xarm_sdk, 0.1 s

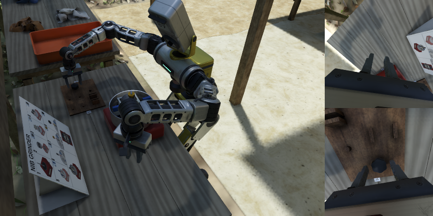R 499 -405 42, 0 0 -100, 100 -3 0, 62. L 500 410 281, 0 0 -100, 58 -82 0, 30. Base. Camera 709 898 990, -40 -62 -68, -86 52 3
right.set_servo_cartesian([499.1, -404.9, 41.6, 179.9, 0.0, 88.1])
right.set_gripper_position(480)
left.set_servo_cartesian([499.8, 410.4, 281.1, 179.9, -0.2, 35.2])
left.set_gripper_position(234)
base.move(0.0, 0.0, 0.0)

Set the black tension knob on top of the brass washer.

right.set_servo_cartesian([499.4, -405.0, 30.5, 179.9, 0.0, 87.7])
